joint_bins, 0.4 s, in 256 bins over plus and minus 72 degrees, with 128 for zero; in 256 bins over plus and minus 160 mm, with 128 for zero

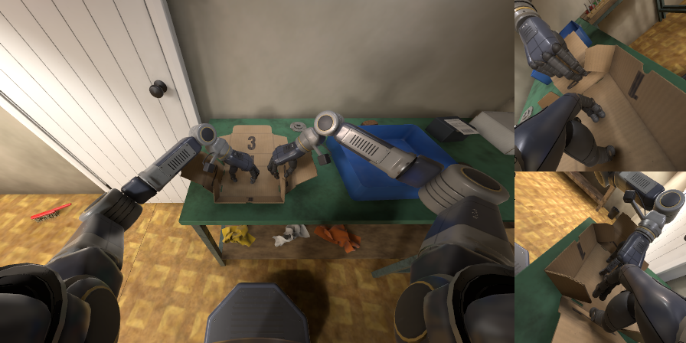R joints 38 79 -86 79 108 -69 -55, 502 -89 67, 1 0 -100, 0 100 0, 17, tips 15 30 124, 23 61 127, 7 63 125, -10 42 58, -22 41 53. L joints 29 62 -69 72 87 -76 -56, 518 52 18, 1 0 -100, -1 100 0, 50, tips 15 -14 125, 24 -79 126, 6 -79 126, -10 -40 66, -22 -39 59. Torso joints 497. Base. Head 0 50. Camera 106 -1 555, 64 0 -76, 0 -100 0

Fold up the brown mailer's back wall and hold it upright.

121 131 131 115 128 129 119 79 128 129 129 128 128 129 128 129 128 128 128 132 128 128 131 128 128 128 128 128 128 128 133 127 128 128 128 128 128 128 128 128 128 128 128 128 128 128 128 128 128 128 128 128
